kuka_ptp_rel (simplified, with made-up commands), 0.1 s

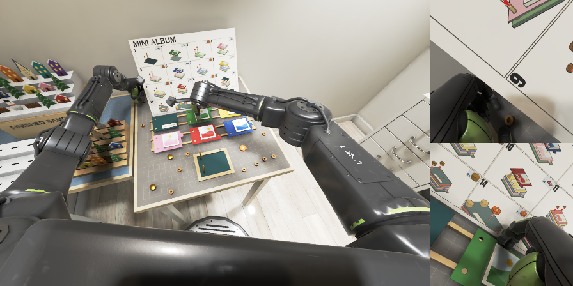R joints 76 -4 -93 60 45 -58 61, 585 128 27, 2 1 -100, 96 29 3, 68, tips 15 6 124, 23 88 126, 6 88 125, -10 40 66, -21 39 60. L joints 54 36 -33 50 47 -57 0, 663 416 19, 0 1 -100, -100 -4 0, 13, tips 17 -27 106, 18 -67 108, 6 -43 74, -10 -40 66, -21 -39 60. Torso joints 391. Base. Head 5 57. Camera 94 9 547, 55 5 -84, 9 -100 0

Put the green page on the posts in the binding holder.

R: PTP_REL {A1 -0.14, A2 -0.04, A3 -0.05, A4 -0.12, A5 -0.10, A6 0.12, A7 0.02}
R: GRIP(68.5)
L: PTP_REL {A1 0.04, A2 -0.04, A3 -0.01, A4 -0.12, A5 0.01, A6 0.03, A7 -0.06}
L: GRIP(12.7)
